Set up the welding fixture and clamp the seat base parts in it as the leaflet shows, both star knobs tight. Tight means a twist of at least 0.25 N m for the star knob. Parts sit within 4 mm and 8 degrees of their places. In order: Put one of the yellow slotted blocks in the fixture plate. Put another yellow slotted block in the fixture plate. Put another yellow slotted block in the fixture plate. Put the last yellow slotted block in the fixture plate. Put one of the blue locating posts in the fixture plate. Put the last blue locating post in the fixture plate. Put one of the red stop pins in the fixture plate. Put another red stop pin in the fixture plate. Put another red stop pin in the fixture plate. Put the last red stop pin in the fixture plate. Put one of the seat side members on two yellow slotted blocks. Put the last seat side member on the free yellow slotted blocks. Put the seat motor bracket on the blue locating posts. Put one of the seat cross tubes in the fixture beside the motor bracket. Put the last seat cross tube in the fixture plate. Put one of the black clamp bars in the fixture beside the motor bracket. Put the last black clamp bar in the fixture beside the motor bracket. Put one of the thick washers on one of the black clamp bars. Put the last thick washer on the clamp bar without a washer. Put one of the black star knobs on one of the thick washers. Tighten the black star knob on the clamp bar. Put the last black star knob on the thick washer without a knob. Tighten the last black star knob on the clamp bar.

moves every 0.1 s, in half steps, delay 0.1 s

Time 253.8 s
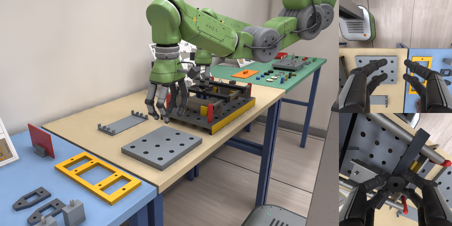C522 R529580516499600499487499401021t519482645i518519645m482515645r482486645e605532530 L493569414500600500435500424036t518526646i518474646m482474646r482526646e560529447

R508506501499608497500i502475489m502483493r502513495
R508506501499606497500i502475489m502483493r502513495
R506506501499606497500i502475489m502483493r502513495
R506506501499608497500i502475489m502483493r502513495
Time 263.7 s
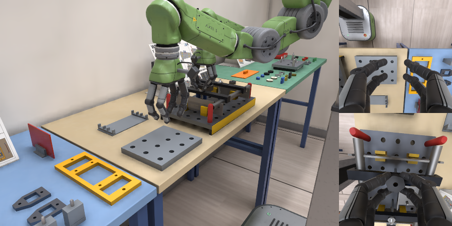C522 R529581516500600500416500555018t519484646i518517646m482515646r482487646e603539529 L493569414500600500435500424036t518526646i518474646m482474646r482526646e560530447

Rt498517493i502476489m502476488r502523489
Rt499515494i502479491m502479490r502520491
R504494500500500500500t500506498i501491497m501491497r501508497
R505494498500496500500t500499500i500501500m500501500r500499500
R505494498500460500500t500499500
R503494499500420500500t500498500i500501500m500501500r500499500
R503496499500402500500t500497499i500500499m500501499r500498499
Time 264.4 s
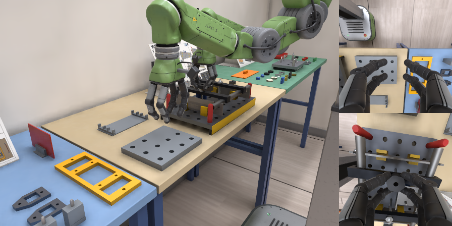C522 R530580516500600500410500544022t519483646i518520647m482517647r482485646e603539529 L493569414500600500435500424036t518526646i518474646m482474646r482526646e560530447

R503498499500398500500t500494500i500503500m500505500r500494500
R503498499500398500500t499492501i500507500m500510500r500490500
R504498500500398500500t499495501i500507500m500511500
R504500500500398500500i500503500m500509499r500495500
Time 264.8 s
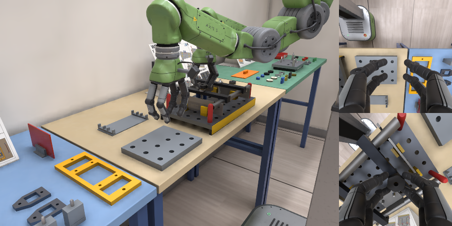C522 R529580516500600500405500470031t519477646i518523646m482521647r482479646e603537529 L493569414500600500435500424036t518526646i518474646m482474646r482526646e559530447

R504500500500398500500m500502500
R504500502500398500500m500499500
R502498501500398500500i500499500m500497501
R502498501500398500500
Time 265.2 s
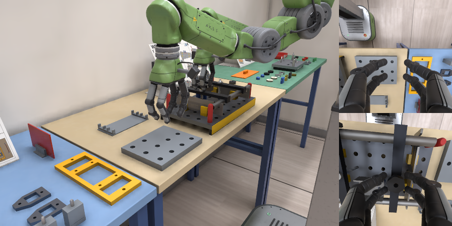C522 R530580516500600500454500411036t519475647i518527646m482528646r482474646e604535529 L493569414500600500435500424036t518526646i518474646m482474646r482526646e560530447

R504498500500398500500m500499500
R504498500500398500500
R503498499500398500500
R502498501500398500500
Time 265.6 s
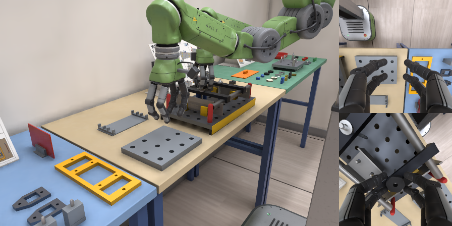C522 R530580516500600500529500404036t519475647i518526646m482526647r482474646e604533529 L493569414500600500435500424036t518526646i518474646m482474646r482526646e559530447

R504498502500398500500
R504498502499398502500
R504498500499400502500
R503498499502398501500
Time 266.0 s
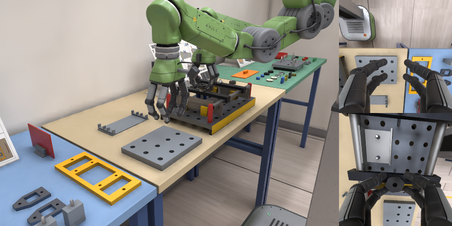C522 R530580516500600500588500453036t519475647i518526646m482526646r482474646e605530530 L493569414500600500435500424036t518526646i518474646m482474646r482526646e559530447

R503498499502398501500
R504500502500398500500
R504500502500398500500
R502498501500398500500
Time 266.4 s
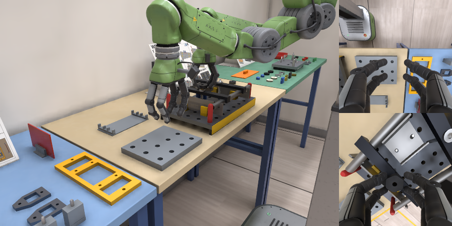C522 R530580516500600500596500528036t519475647i518526646m482526646r482474646e605528530 L493569414500600500435500424036t518526646i518474646m482474646r482526646e559530447

R503498499500398500500
R504498500499398502500
R504498500498398499500
R502498501500398500500
